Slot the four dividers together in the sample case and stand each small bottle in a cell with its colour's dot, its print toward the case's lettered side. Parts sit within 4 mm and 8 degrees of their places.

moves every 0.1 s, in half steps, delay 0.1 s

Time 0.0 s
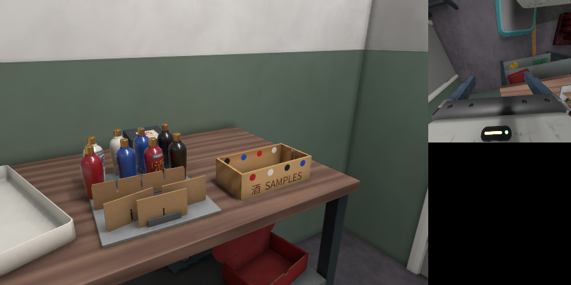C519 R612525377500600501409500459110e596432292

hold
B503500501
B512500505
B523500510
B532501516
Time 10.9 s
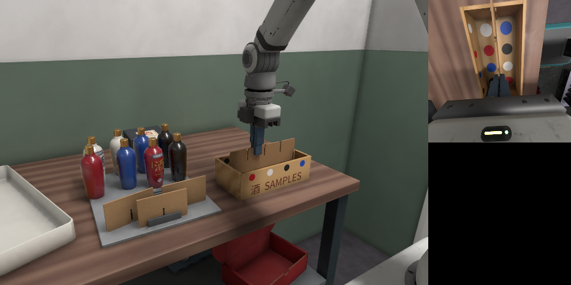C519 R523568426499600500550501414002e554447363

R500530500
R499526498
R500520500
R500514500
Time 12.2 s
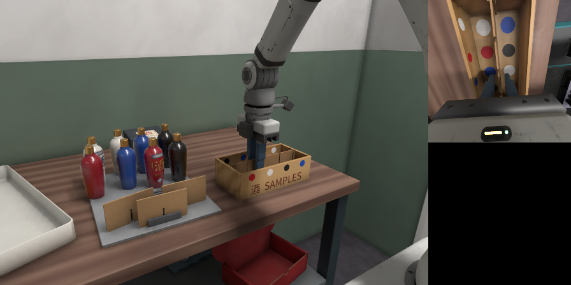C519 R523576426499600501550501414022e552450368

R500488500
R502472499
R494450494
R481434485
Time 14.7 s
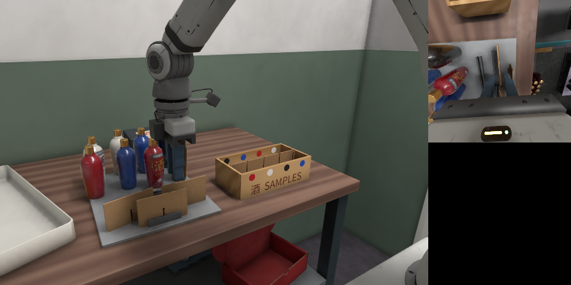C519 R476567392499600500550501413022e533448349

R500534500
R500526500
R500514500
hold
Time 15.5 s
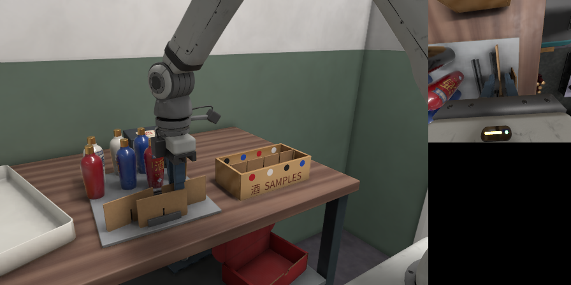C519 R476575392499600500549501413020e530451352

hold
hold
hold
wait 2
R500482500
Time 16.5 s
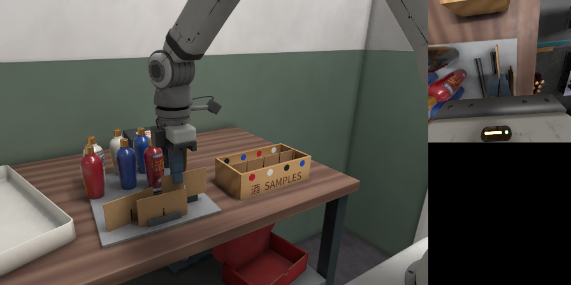C519 R477568392499600500547501412002e533448350

R560456554501566496500
R571468563500582494500
R570478566499590492500
R569486564499592492500
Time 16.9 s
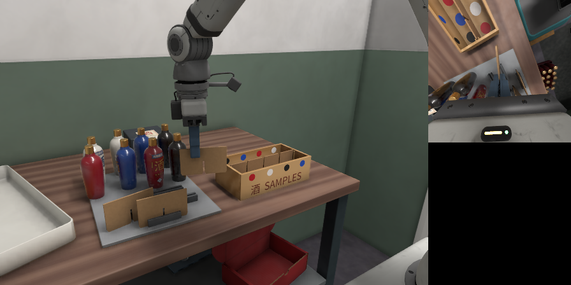C519 R488558403502600500505500400002e541445351

R568490562499592492500
R566490561498586494500
R565492559496580495500
R560496554497566497500
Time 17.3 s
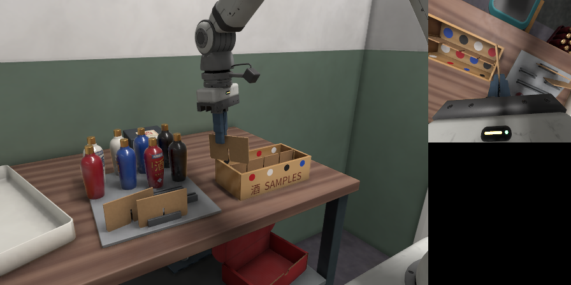C519 R502555416506600495442499419002e546446357

R550502545499548496500
R533508531499530498500
R521512519500518500500
R509508510500508500500
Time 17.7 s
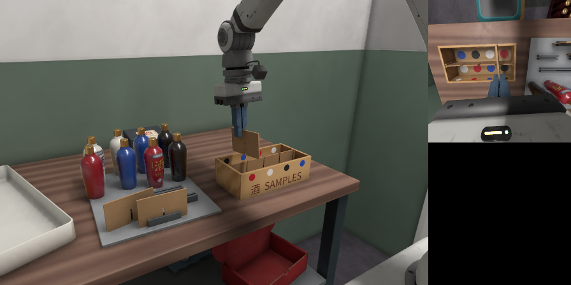C519 R513555426505599491416499446002e550448363

hold
hold
hold
R499506498
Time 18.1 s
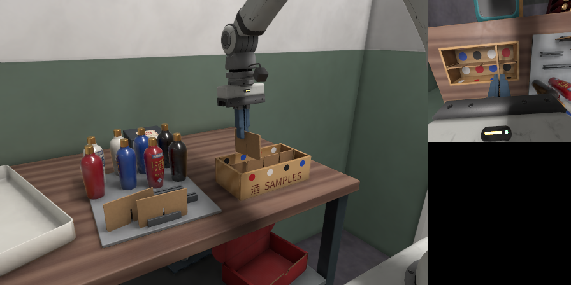C519 R514556427505599491414499449002e550448364

R499512498
R499514498
R500514500
R499510503
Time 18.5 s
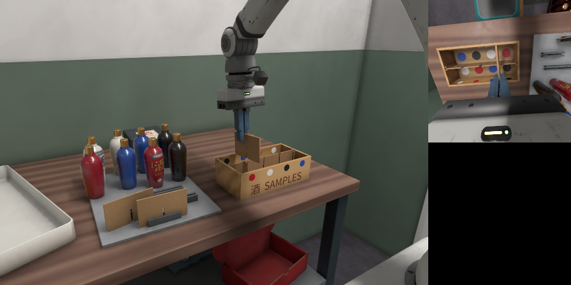C519 R514558427505599491414499449002e549449365

R497508505
R500506500505500503500
R501508497511500507500
R503512495513500508500
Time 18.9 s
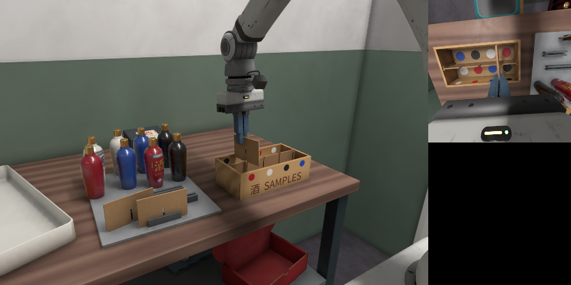C519 R514561427504600492414499449002e549449366

R503516495513500506500
R503530497
R502542499
R500548500
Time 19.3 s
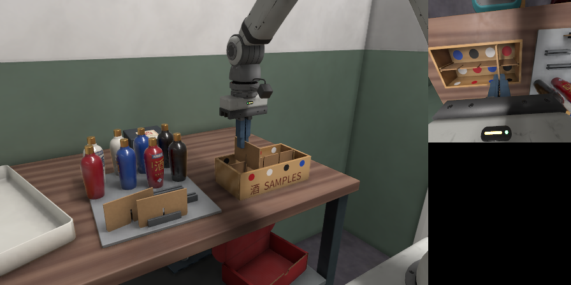C519 R514563426500600500414500449002e550448363

R500546500
R500540500
R501536497
R502528499
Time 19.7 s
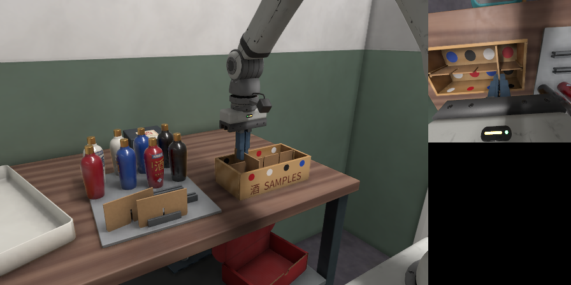C519 R514571426500600500414500449002e548451367

R500522500
hold
hold
hold
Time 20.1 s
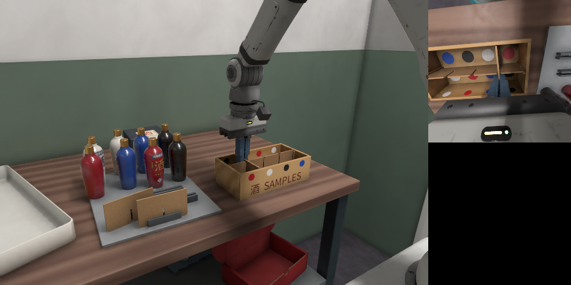C519 R514575427500600500414500449002e547452369

R501510497
R501514497
hold
hold
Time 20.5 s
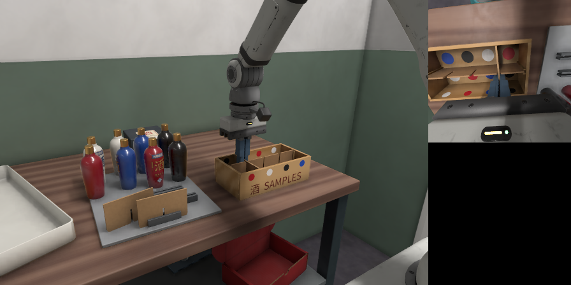C519 R514575426500600500414500449002e547452369

R500512500500500500520
hold
hold
hold
hold
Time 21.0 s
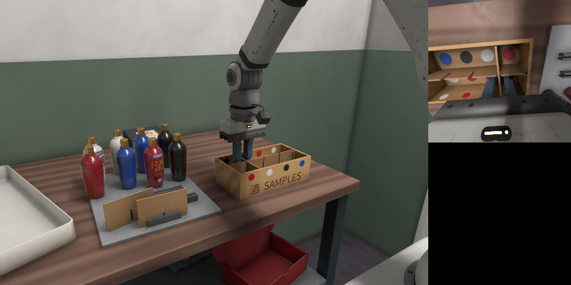C519 R514577427500600500414500449022e547453369

hold
R500488500
R500470500
R496446495500508500500
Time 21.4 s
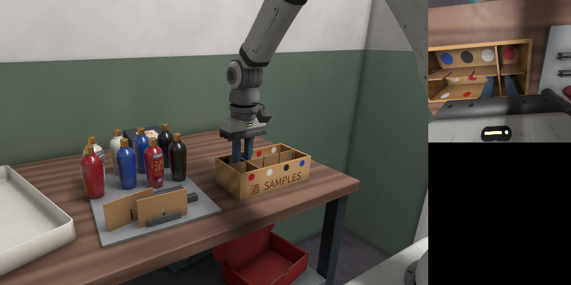C519 R514575427500600500414500449022e547452369

R489428485500522500500
R472424467500540500500
R450440445500558500500
R434464427500574500500
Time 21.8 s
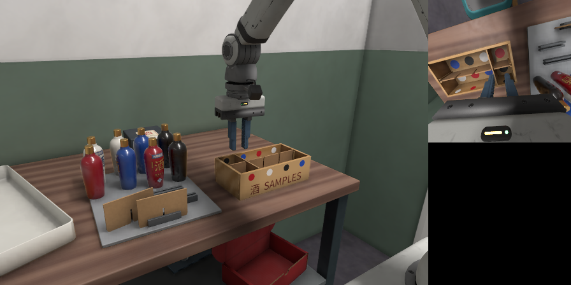C519 R510560421499600501405500469022e550446361

R427486418498586501500
R427500418498592501500
R427506418500596500500
R427508417501592502500
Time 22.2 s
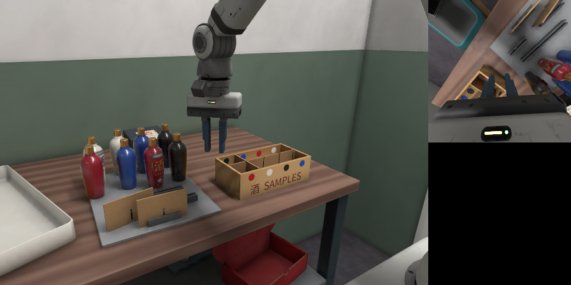C519 R495558404500600500405500531022e546443351

R429508418501586502500
R436512426498574501500
R444516436498558501500
R457518451499540503500
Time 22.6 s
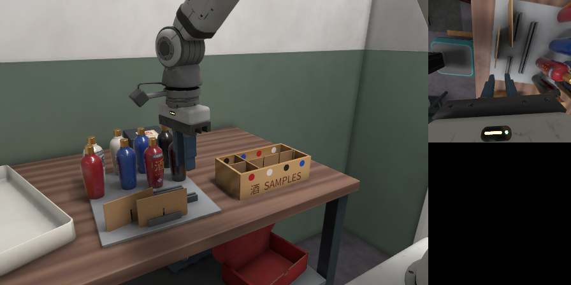C519 R480560388500600500439500579022e539444345

R473518469501524502500
R486514483500512500500
hold
hold
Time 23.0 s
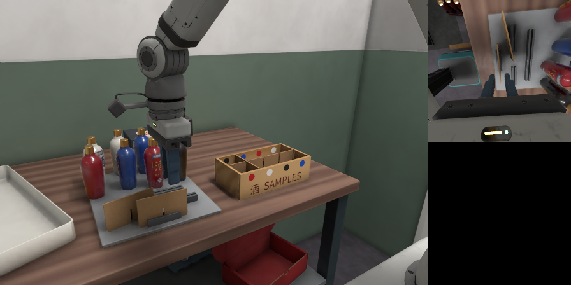C519 R475564381500600500452500588022e535445343

R501500502
hold
R500508500
R502520499
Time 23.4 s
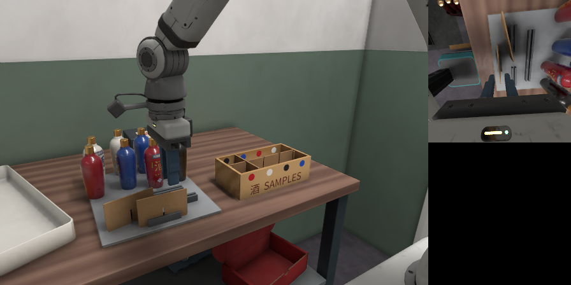C519 R475564382499600500452500588022e535445343

R502534499500502500500
R502540499
R500538500
R500530500
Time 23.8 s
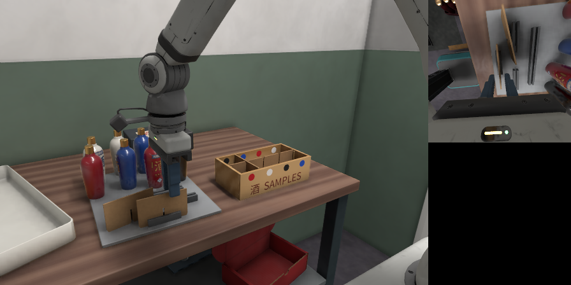C519 R475571382500600500453500588022e532447345

R500520500
R500508500
hold
R500498500500500500478
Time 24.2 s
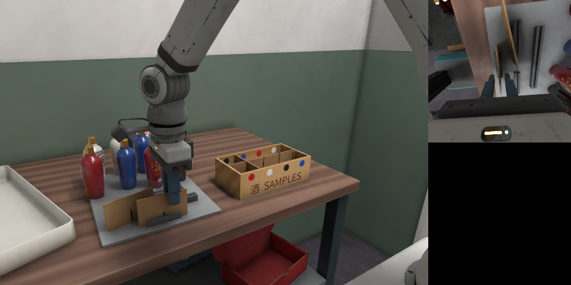C519 R475575382499600500453500588022e529449347

R500500500
hold
hold
hold
hold
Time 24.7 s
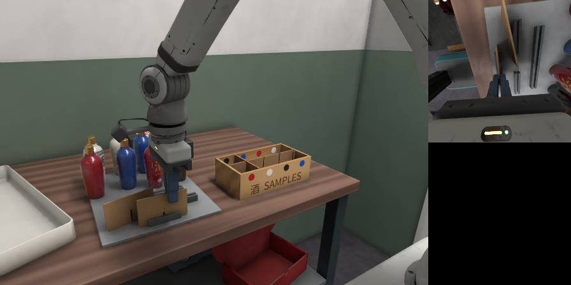C519 R475575382500600500453500588003e529449347

hold
hold
R500480500
R503460501
R512440511
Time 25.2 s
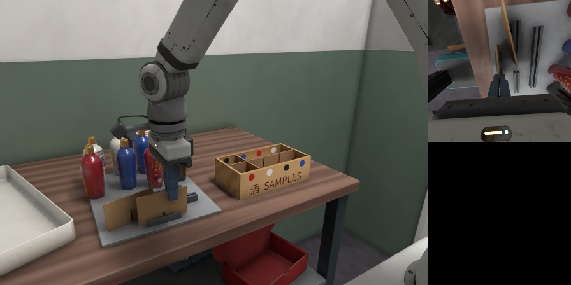C519 R475572382500600500453500588002e530449346

R523434524500496500500
R543444547498478501500
R563462566499456503500
R575476577497438503500
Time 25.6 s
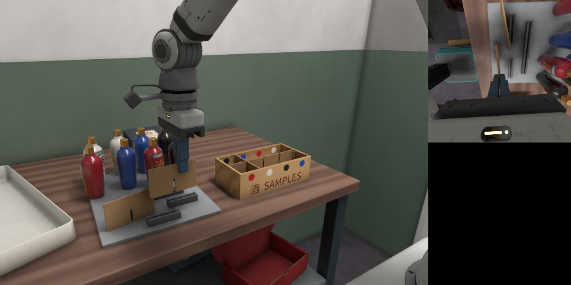C519 R482560389499600499443500582002e538444345

R576484578496424501500
R574488579496414501500
R576492578496408501500
R578490578496406501500
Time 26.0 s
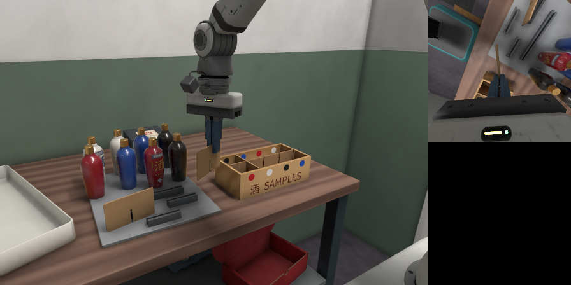C519 R498557406498600496408499538002e547443350

R578490578496408499500
R575492577496414499500
R573494575496424499500
R566498567497440497500
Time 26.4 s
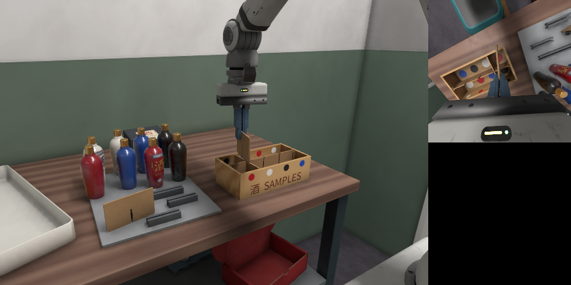C519 R515555422501600492403499474002e552445359

R554502556499458496500
R538510540499478498500
R523514524
R510510511
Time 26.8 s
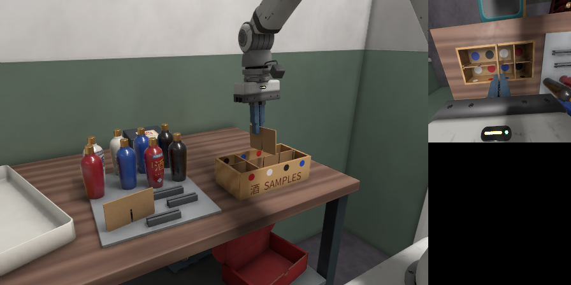C519 R525556433504600491413499450002e554448366

hold
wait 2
R500500500
R500502500
R500508500
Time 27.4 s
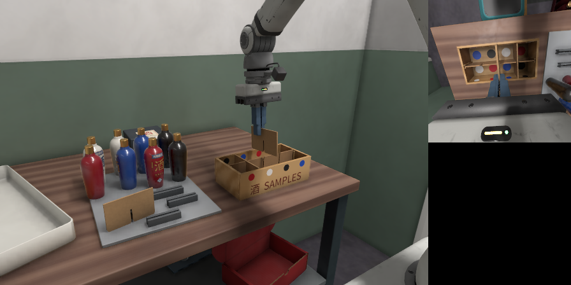C519 R526557434504600491413500450002e555449367

R502512499
R501514497
R500512500
R497510505
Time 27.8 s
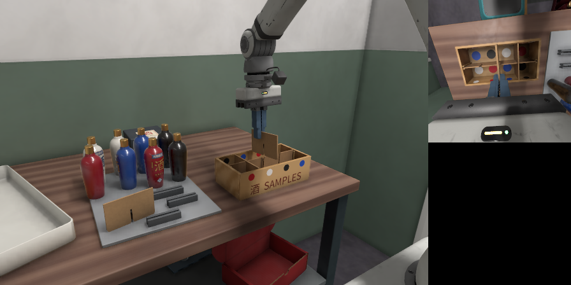C519 R526559434504600491413500451002e554450368

R497508505503498503500
R500508500508500506500
R503508495513500506500
R504514492513500506500
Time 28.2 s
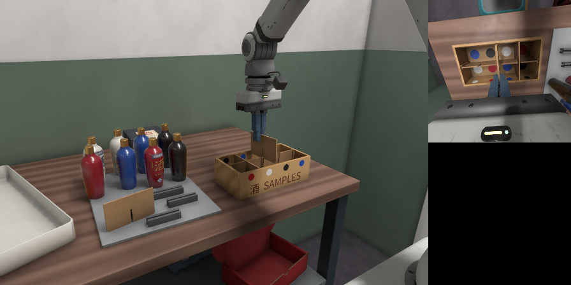C519 R526561434502600495413499450002e554450368

R503522495510500505500
R501534497
R500542500
R500544500
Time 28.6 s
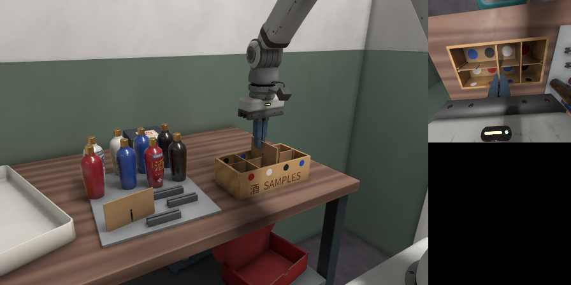C519 R526566434499600501413500450002e555448367

R500538500
R501534497
R502530499
R500522500
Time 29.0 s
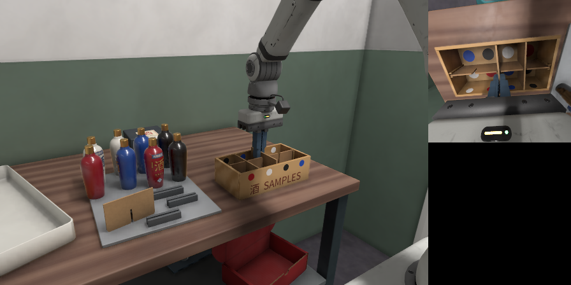C519 R526573434499600501413500450002e554451371

R499514498
R499508498
hold
hold
R500504500500500500520
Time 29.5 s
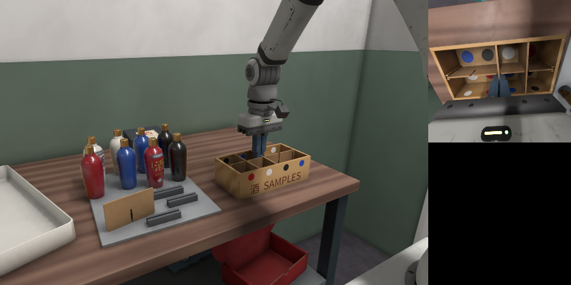C519 R526575434499600501413500450002e553452372

hold
R500504500
hold
hold
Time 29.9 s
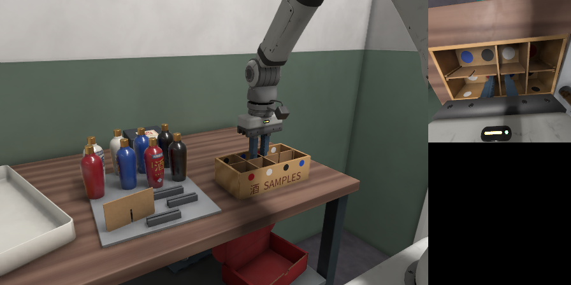C519 R526576434499600501413500450022e553453372

hold
R502488499
R502470499
R491450492
R477434482
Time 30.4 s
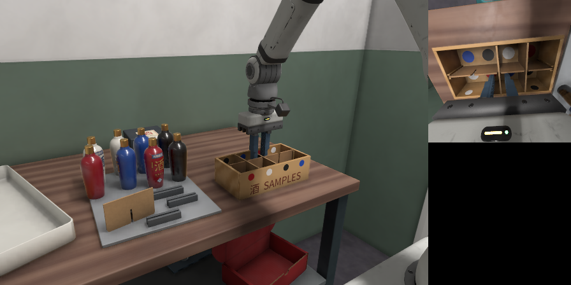C519 R526573434499600501413500450022e554451371

R455434466500508500500
R433452450498520501500
R419476438498536501500
R415490433500548500500
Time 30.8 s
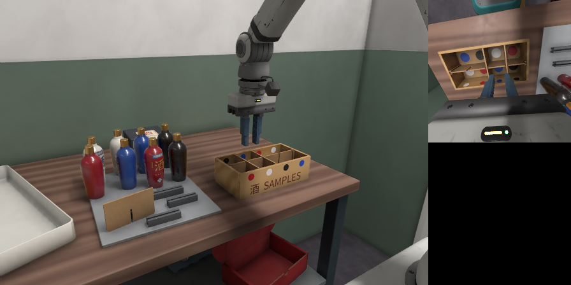C519 R517560427499600501410500456022e553446362

R415496433500556500500
R413500434498564501500
R413502434499568503500
R413502432501570502500
